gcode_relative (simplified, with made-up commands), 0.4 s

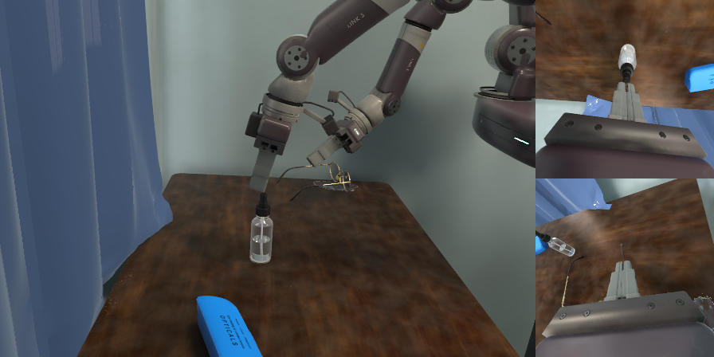R 488 -179 109, 74 29 -61, 20 -96 -21, 1. L 621 108 151, 23 -3 -97, 13 99 0, 3. Camera 635 869 432, -4 -94 -34, -100 2 5

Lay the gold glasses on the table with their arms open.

T1 G91 G1 X-17.0 Y64.2 Z-29.3 A-1.4 B-2.8 C12.7 S0.0
T2 G91 G1 X-46.8 Y7.7 Z56.1 A-0.1 B-0.1 C0.0 S50.0
